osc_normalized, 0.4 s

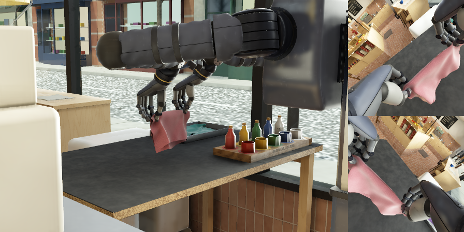R 576 -64 175, 0 0 -100, 92 38 0, 0, tips 15 43 122, 21 56 124, 4 59 125, -13 55 121, -28 56 109. L 535 110 174, -3 -1 -100, -100 -4 3, 0, tips 16 -43 122, 20 -58 125, 4 -56 124, -12 -53 122, -27 -55 109. Base. Camera -578 1108 430, 71 -69 -17, -70 -72 0

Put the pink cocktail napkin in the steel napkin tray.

[-0.001, -0.003, 0.002, 0.000, 0.000, 0.000, 1.00, 0.000, 0.000, 0.000, 0.000, 0.000, 0.000, 0.000, 0.000, 0.000, 0.000, 0.000, 0.000, 0.000, 0.000, 0.000, -0.001, -0.002, 0.001, 0.000, 0.000, 0.000, 1.00, 0.000, 0.000, 0.000, 0.000, 0.000, 0.000, 0.000, 0.000, 0.000, 0.000, 0.000, 0.000, 0.000, 0.000, 0.000, 0.306, -0.007, -0.089]
